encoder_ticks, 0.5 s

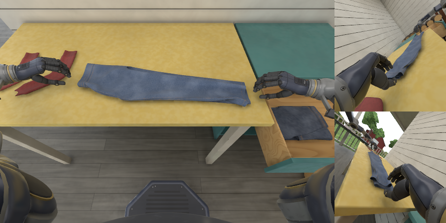R joints 73 60 -68 53 131 -94 -93, 481 -363 844, 23 60 -76, 27 72 64, 32, tips 14 24 124, 21 70 125, 4 71 125, -12 71 122, -27 73 109. L joints 58 69 -57 25 128 -101 -100, 539 413 862, 26 -59 -77, -31 70 -64, 32, tips 15 -24 124, 21 -71 125, 4 -71 125, -12 -71 121, -28 -73 109. Torso joints 467. Base. Head 0 58. Camera 102 0 1313, 53 0 -85, 0 -100 0
2880,2733,1272,2650,3535,979,984,32,14,24,124,21,70,125,4,71,125,-12,71,122,-27,73,109,2706,2835,1394,2331,3502,896,915,32,15,-24,124,21,-71,125,4,-71,125,-12,-71,121,-28,-73,109,467,0,0,2048,2048,2708

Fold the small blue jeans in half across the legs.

2852,2777,1263,2666,3505,975,1003,38,15,20,124,21,73,125,4,73,125,-12,74,122,-27,75,109,2706,2835,1394,2331,3502,896,915,32,15,-23,124,21,-71,125,4,-71,125,-12,-71,121,-28,-73,109,467,0,0,2048,2047,2707
